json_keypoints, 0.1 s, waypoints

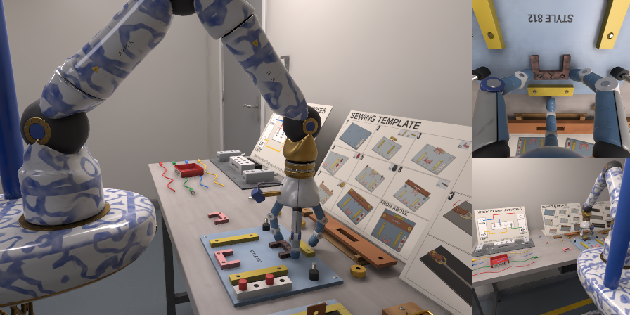R 504 -107 23, -1 0 -100, 50 87 0, 63, tips 0 -41 147, 34 20 146, -33 19 147. Base. Camera 177 -697 360, 31 93 -22, 95 -31 0
{"arm": {"points": [505.3, -106.8, 142.5, 483.7, -142.6, 22.6, 525.0, -70.4, 22.4], "thumb": [0.0, -40.6, 146.5], "index": [34.4, 20.1, 146.5], "middle": [-33.4, 19.0, 146.5]}, "base": [0.0, 0.0, 0.000]}

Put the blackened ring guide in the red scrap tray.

{"arm": {"points": [505.0, -105.4, 141.7, 488.5, -134.5, 22.0, 520.8, -78.4, 21.4], "thumb": [0.0, -35.2, 145.5], "index": [30.4, 17.2, 145.6], "middle": [-29.4, 17.0, 145.5]}}
